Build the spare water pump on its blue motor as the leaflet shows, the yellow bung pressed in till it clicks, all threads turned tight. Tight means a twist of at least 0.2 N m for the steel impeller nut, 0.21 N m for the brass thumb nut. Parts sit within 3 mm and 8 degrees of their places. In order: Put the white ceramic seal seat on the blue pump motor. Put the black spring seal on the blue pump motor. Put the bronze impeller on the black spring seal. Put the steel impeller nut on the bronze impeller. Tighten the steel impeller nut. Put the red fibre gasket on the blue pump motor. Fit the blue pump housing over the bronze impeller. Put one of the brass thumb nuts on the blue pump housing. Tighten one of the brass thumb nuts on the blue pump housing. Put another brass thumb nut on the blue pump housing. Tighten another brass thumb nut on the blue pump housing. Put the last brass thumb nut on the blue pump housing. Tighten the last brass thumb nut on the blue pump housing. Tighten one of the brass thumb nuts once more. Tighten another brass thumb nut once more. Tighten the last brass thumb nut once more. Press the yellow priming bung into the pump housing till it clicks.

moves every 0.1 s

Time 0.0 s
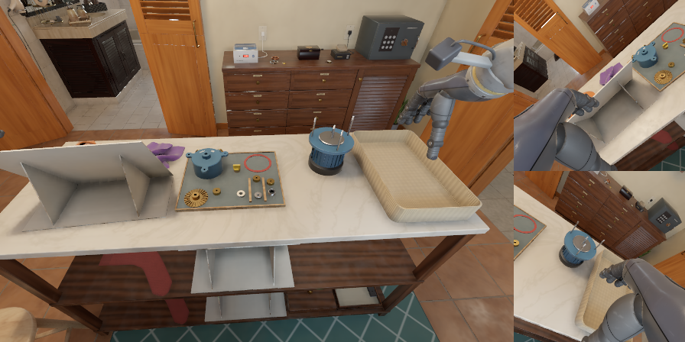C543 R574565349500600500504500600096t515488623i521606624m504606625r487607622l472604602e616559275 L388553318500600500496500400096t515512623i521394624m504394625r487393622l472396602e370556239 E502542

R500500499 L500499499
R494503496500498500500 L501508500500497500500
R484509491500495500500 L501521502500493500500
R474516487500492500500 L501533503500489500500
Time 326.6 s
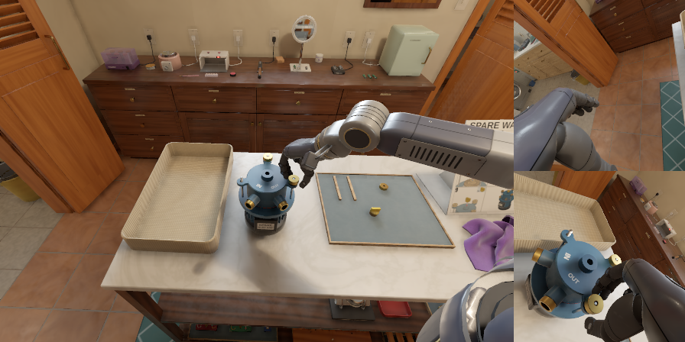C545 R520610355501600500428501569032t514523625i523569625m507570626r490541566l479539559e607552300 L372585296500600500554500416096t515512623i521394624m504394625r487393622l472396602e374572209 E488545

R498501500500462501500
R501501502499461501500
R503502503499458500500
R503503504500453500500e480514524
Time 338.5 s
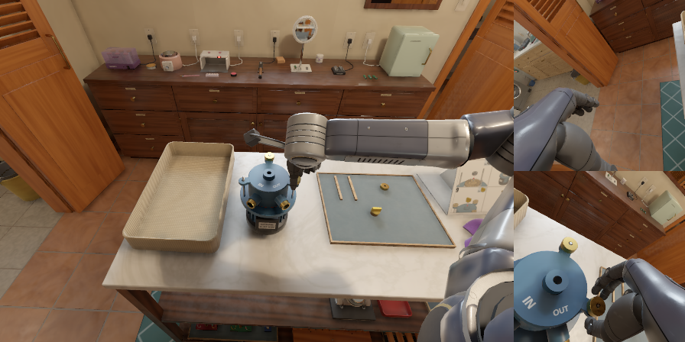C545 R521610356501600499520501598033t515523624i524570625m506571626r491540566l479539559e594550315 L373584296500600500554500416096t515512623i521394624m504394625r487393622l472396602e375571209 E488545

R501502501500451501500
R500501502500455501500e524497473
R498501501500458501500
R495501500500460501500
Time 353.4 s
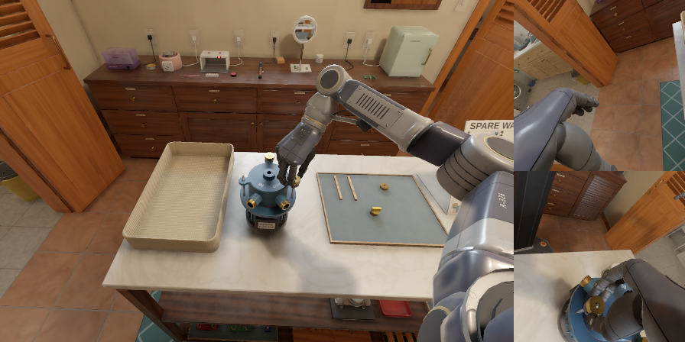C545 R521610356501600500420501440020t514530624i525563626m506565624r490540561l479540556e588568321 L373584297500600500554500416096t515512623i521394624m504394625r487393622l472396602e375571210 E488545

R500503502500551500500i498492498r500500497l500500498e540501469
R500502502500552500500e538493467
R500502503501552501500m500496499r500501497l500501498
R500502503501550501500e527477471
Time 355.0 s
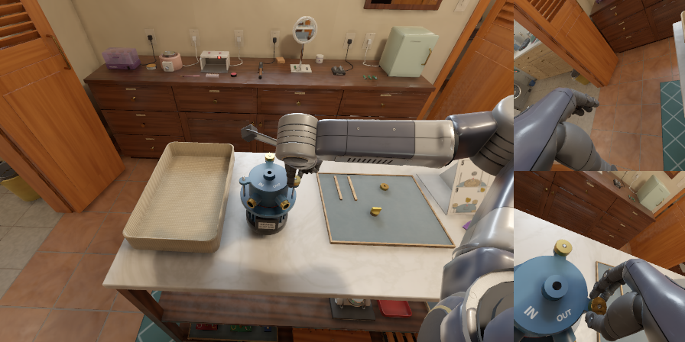C545 R521611356499600500550500587018t517530624i524561625m506565625r490543556l478541551e589551320 L373585297500600500554500416096t515512623i521394624m504394625r487393622l472396602e375571210 E488545

R503502502499529498500t500502500i500499500m500499500e465490518
Rt500499500i500501500m500501500
Rt500498500i500502500m500502500
Rt500497500i500503500m500504500
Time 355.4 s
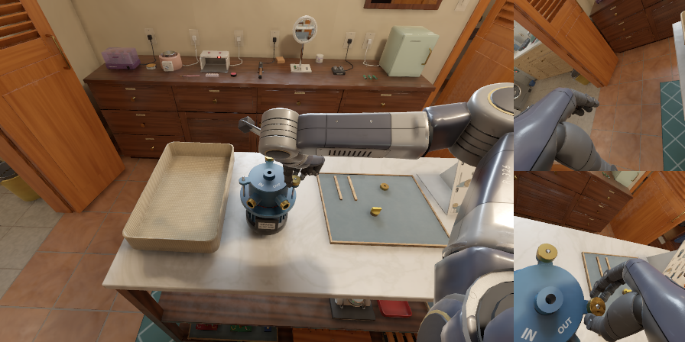C545 R521610356500600500564500577023t517526625i524563625m506566625r490543556l478541551e582550323 L373584296500600500554501416096t515512623i521394624m504394625r487393622l472396602e375571210 E488545

Rt500497500i500505500m500505500r500500501
Rt499497499i500507500m500503500r500499502l500499501
Ri500505500r500498506l501498505
Rt499499500m501500500r500499504l500499504
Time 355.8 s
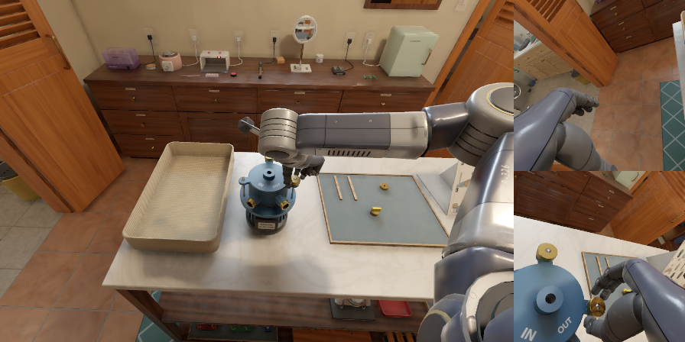C545 R521610356501600500564500577032t516523624i524569625m506570625r490541560l478540554e581550323 L373584296500600500554500416096t515512623i521394624m504394625r487393622l472396602e375571209 E488545

Rt499500500r500499506l500499503
Rr500499505l500500502
hold
Rr500500502l501500502
hold
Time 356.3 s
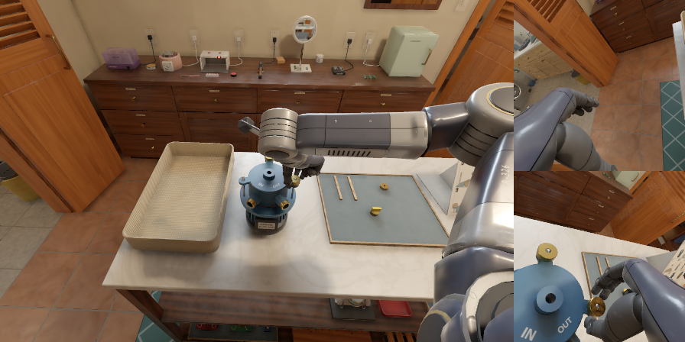C545 R521610356501600500564500577032t516523624i524570625m507570625r490540566l479539558e581550324 L373584297500600500554500416096t515512623i521394624m504394625r487393622l472396602e375571210 E488545

Rl500500502
Rt499498500i500502500m500502500l500500502
hold
R501501502
R501495502t500499500
R501488502
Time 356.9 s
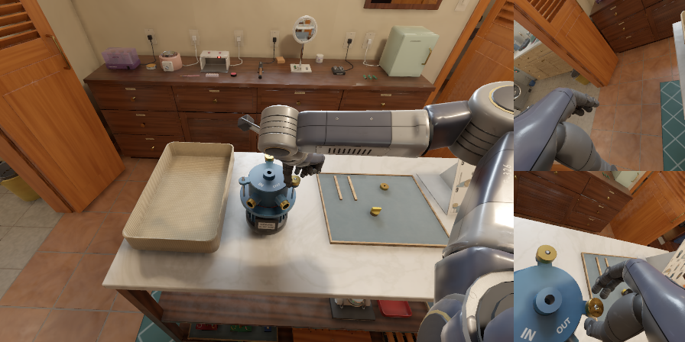C545 R521608356501600500564500577035t515522624i524572625m507572625r490540566l478539559e581549323 L373584297500600500554500416096t515512623i521394624m504394625r487393622l472396602e375571210 E488545

R501481501
R501476501
R501478502
R501484502
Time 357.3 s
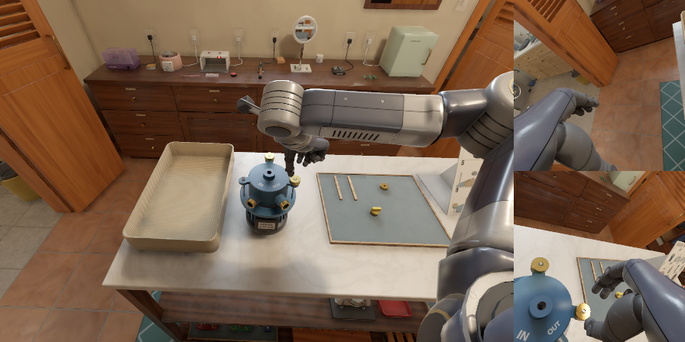C545 R521598356500600500564500577036t515521624i524572625m507572625r490540566l478539559e582545322 L373584297500600500554500416096t515512623i521394624m504394625r487393622l472396602e375571210 E488545

R501493502
hold
hold
R512508506500498500500t500498500i500502500m500502500
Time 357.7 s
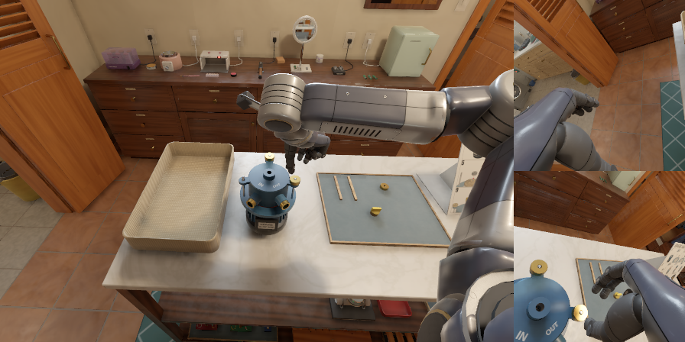C545 R521597356500600500563500578036t515521624i524572625m507572625r490540566l478539559e582544322 L373584297500600500554500416096t515512623i521394624m504394625r487393622l472396602e375571210 E488545

R526513510500496500500e519507491
R539519515500494501500e530515484
R547523519500492501500e537514476
R552525520500491500500e537511470
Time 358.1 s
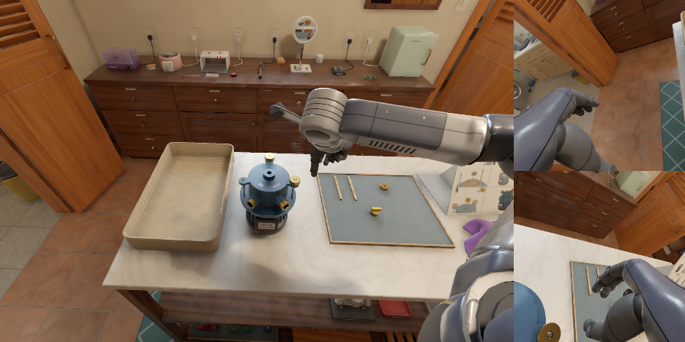C545 R539605363500600500555500584039t515520624i524573625m507574625r490540566l478539559e596551314 L373584297500600500554501416096t515512623i521394624m504394625r487393622l472396602e375572210 E488545

R552524520500491500500e534515468
R551525520500491500500
R551525520501491500500
R552525520501491500500e522510467
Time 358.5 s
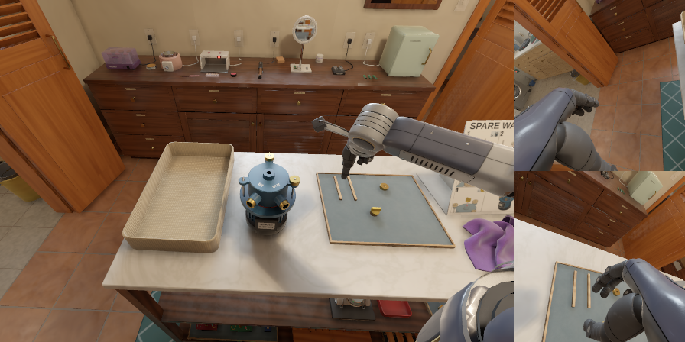C545 R561615371500600500543500590039t515520624i524574625m507574625r490540566l478539559e610560299 L373584297500600500554500416096t515512623i521394624m504394625r487393622l472396602e375571210 E488545

R553525521500491500500e517507471
R552525521500491501500e514508473
R552525520500491501500e511510476
R552525521501491500500e508509481
